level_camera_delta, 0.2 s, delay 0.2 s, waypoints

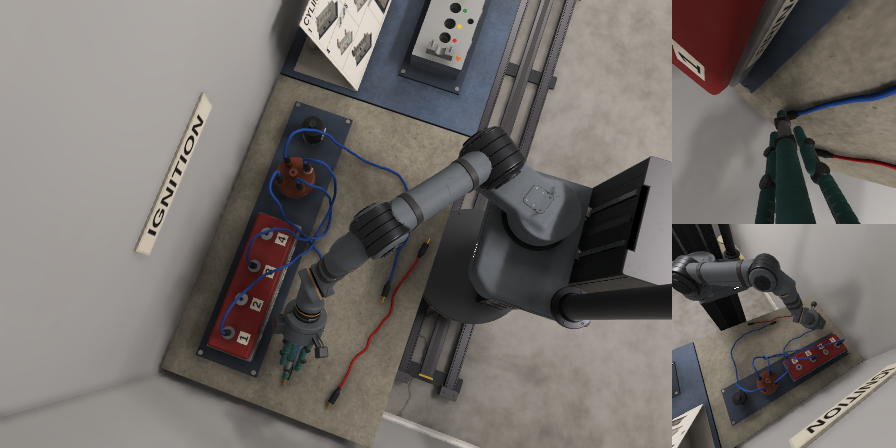R -144 1392 -112, -27 70 -66, 24 71 66, 30. Base. Camera 2286, -2 98 18, 100 2 0

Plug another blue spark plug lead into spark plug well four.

R501517501494499501500 B500500500
